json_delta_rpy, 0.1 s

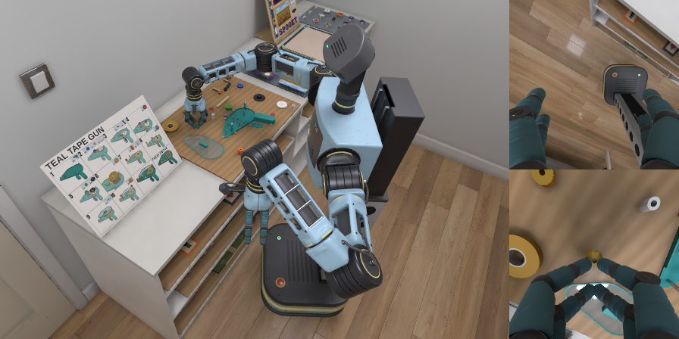R 548 -297 54, 0 0 -100, -100 -8 0, 6, tips 19 -10 130, 19 11 130, -19 6 130, -19 -6 130. L 302 330 297, 0 0 -100, 0 -100 0, 112, tips 19 66 131, 19 -66 131, -19 -66 131, -19 66 131. Base. Camera 340 848 1064, -3 -66 -75, -100 -2 6

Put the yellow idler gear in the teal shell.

{"right": {"position": {"x": -13.9, "y": -8.7, "z": 4.2}, "rotation": {"roll": -0.1, "pitch": -0.2, "yaw": -7.4}, "grip": 0.00}}
